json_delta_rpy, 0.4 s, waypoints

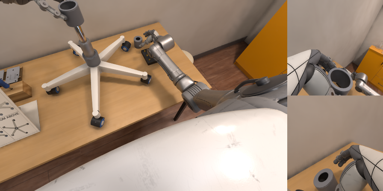R 789 -354 63, 58 54 -61, 68 -73 0, 89, tips 10 -2 134, 25 103 135, 7 104 135, -11 44 71. L 675 -8 406, -46 -64 -62, -81 58 1, 59, tips 12 -13 134, 25 -88 136, 7 -88 135, -11 -83 132. Base. Camera 113 -29 697, 42 -21 -88, -44 -90 0

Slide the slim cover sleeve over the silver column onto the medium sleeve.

{"right": {"position": {"x": 23.3, "y": 21.6, "z": -23.4}, "rotation": {"roll": 0.0, "pitch": 0.1, "yaw": -0.5}, "grip": 0.55, "thumb": {"thumb_x": 3.1, "thumb_y": 16.6, "thumb_z": 0.0}, "index": {"index_x": 0.0, "index_y": -17.3, "index_z": 0.0}, "middle": {"middle_x": 0.0, "middle_y": -18.0, "middle_z": 0.0}, "ring": {"ring_x": 0.0, "ring_y": -0.1, "ring_z": -0.6}}, "left": {"position": {"x": 2.7, "y": 2.7, "z": -79.8}, "grip": 0.42, "thumb": {"thumb_x": -2.0, "thumb_y": -23.0, "thumb_z": -4.0}, "index": {"index_x": -0.3, "index_y": 13.9, "index_z": -1.1}, "middle": {"middle_x": -0.9, "middle_y": 8.0, "middle_z": -2.0}, "ring": {"ring_x": 0.0, "ring_y": -0.1, "ring_z": -0.1}}, "base": {"forward": 0.0, "left": -0.1, "turn_left": 0.0}}
